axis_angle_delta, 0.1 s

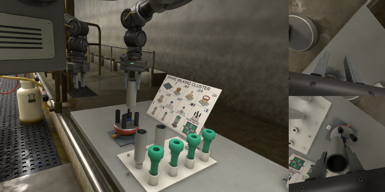R 539 -56 262, -1 0 -100, -36 93 0, 41. L 500 261 213, 0 0 -100, 99 11 0, 35. Base. Camera -111 -530 460, 81 51 -29, 55 -83 7

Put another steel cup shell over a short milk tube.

right position: -0.4 5.1 0.2; rotation: 0.53 -0.84 0.07 0.2; gripper: 3.1
left position: 0.0 0.0 0.1
base: 0.0 0.0 0.0
